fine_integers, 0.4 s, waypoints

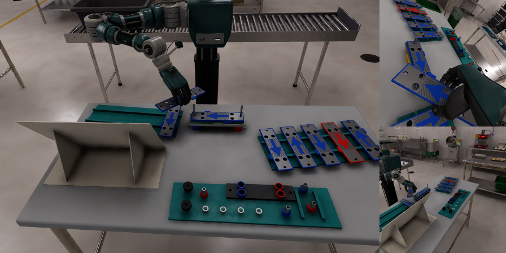R 447 -91 145, -9 7 -99, 72 69 -1, 51, tips 15 12 124, 21 78 126, 4 78 126, -12 78 121, -27 74 110. Base. Camera 1315 31 751, -75 -8 -66, -8 100 -4
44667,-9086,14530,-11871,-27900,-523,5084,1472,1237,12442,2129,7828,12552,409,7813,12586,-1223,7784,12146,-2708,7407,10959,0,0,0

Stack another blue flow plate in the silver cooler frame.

45470,159,15178,-18098,-24456,-934,3607,1514,3390,12137,2105,6760,12392,420,7094,12457,-1281,7515,12180,-2713,7389,10959,3,4,0
